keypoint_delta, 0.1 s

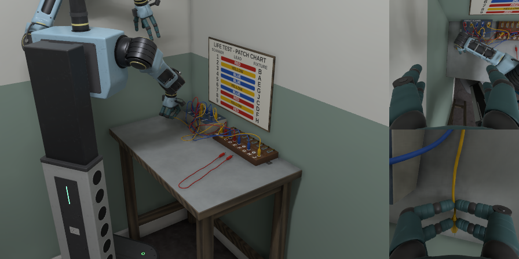R -143 829 1873, -8 100 5, -56 0 -83, 0, tips 19 -6 109, 19 8 109, -19 10 109, -19 -9 109. L -221 354 1786, 9 96 27, 59 17 -79, 112, tips 19 66 131, 19 -66 131, -19 -66 131, -19 66 131. Base. Camera 853, -1 43 90, 100 2 0

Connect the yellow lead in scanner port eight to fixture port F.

R499499500502500504497500497t500508493i500488490m500487490r500513490 L500500500 B500500500
